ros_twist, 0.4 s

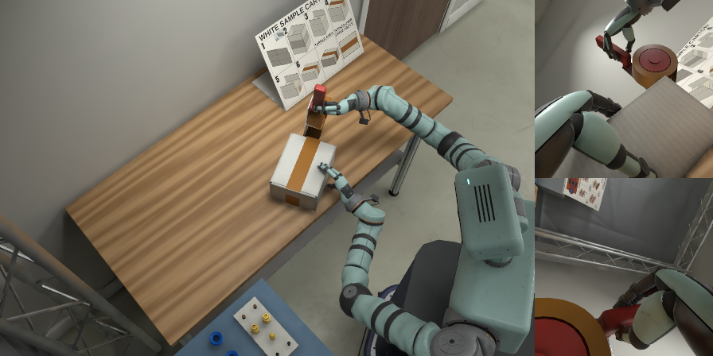R 609 -348 249, 97 15 -21, 1 80 60, 14, tips -1 24 102, 17 46 104, 5 56 106. L 535 -234 66, 81 -38 -45, -41 19 -89, 78, tips 13 6 105, 17 -85 105, 3 -85 105. Base. Camera 387 535 1419, 21 -45 -87, -93 -36 -4

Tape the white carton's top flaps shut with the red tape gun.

right_twist: {linear: {x: 0.000, y: 0.000, z: 0.050}, angular: {x: 0.01, y: -0.01, z: 0.01}}
right_gripper: {position: 0.000}
right_thumb: {thumb_x: 0.000, thumb_y: 0.000, thumb_z: 0.000}
right_index: {index_x: 0.000, index_y: 0.000, index_z: 0.000}
right_middle: {middle_x: -0.001, middle_y: 0.005, middle_z: 0.002}
left_twist: {linear: {x: 0.000, y: 0.000, z: 0.000}, angular: {x: 0.00, y: 0.00, z: 0.00}}
left_gripper: {position: 0.063}
left_thumb: {thumb_x: 0.000, thumb_y: 0.000, thumb_z: 0.000}
left_index: {index_x: 0.002, index_y: 0.000, index_z: -0.001}
left_middle: {middle_x: 0.000, middle_y: 0.000, middle_z: 0.000}
cmd_vel: {linear: {x: 0.000, y: 0.000}, angular: {z: 0.000}}
